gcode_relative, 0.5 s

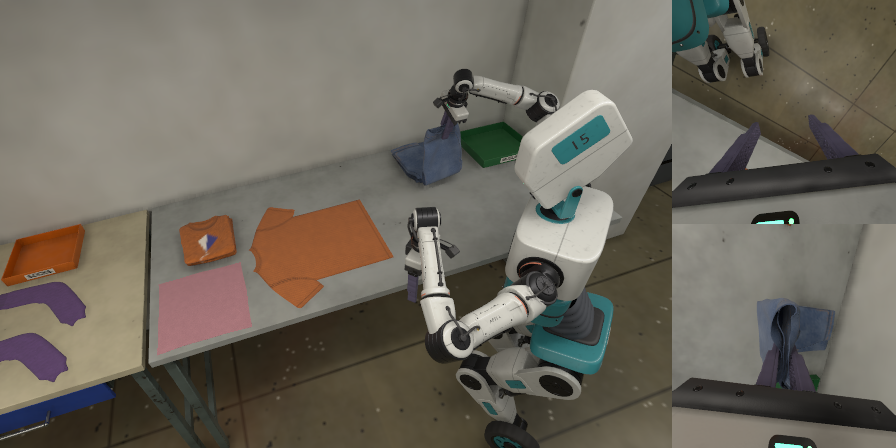R 536 -342 1073, 25 -21 -94, 73 -60 33, 16. L 333 302 961, 0 1 -100, -1 100 1, 90. Base. Camera 48 1054 1936, 45 -59 -67, -84 -54 -8

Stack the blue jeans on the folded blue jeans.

T1 G91 G1 X54.7 Y-44.8 Z-12.0 A-2.0 B-2.4 C-0.1 S8.4
